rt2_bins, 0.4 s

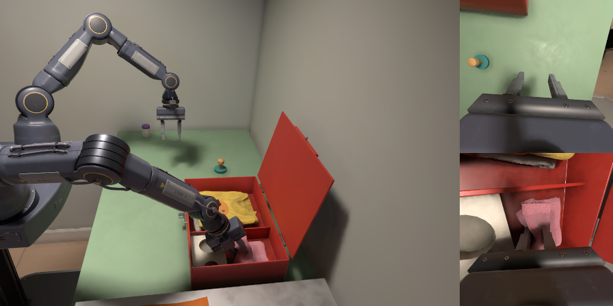R 720 -240 36, 55 0 -83, 83 1 55, 23. L 518 276 168, 0 -28 -96, -100 0 0, 51. Base. Camera 510 -936 815, 18 84 -51, 98 -17 7

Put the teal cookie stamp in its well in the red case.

0 125 128 130 128 135 128 190 128 128 128 128 128 128 137 128 128 128
